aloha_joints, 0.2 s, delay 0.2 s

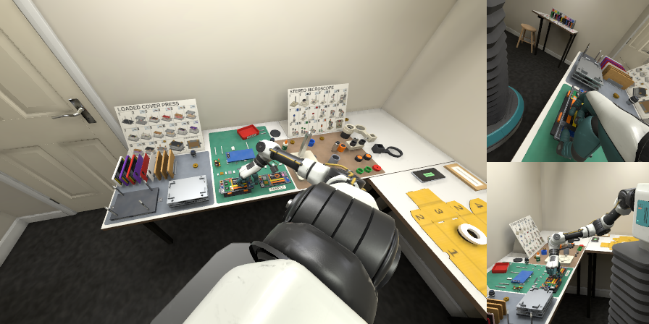R joints -7 53 90 95 -70 -62, 331 -393 814, -13 17 -98, 58 81 7, 17, tips 17 25 106, 17 69 107, 6 44 74, -10 41 66, -21 39 60. Torso joints 405. Base. Head -47 49. Camera 48 -63 1504, 45 -48 -76, -73 -69 0
[-0.120, 0.922, 1.566, 1.651, -1.226, -1.078, 0.17, 0.017, 0.025, 0.106, 0.017, 0.069, 0.107, 0.006, 0.044, 0.074, -0.010, 0.041, 0.066, -0.021, 0.039, 0.060, 0.405, 0.000, 0.000, 0.000, -0.812, 0.850]

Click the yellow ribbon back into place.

[-0.101, 0.897, 1.567, 1.620, -1.240, -1.062, 0.17, 0.018, 0.025, 0.106, 0.017, 0.069, 0.107, 0.005, 0.044, 0.074, -0.010, 0.041, 0.066, -0.021, 0.039, 0.059, 0.405, 0.000, 0.000, 0.000, -0.811, 0.850]
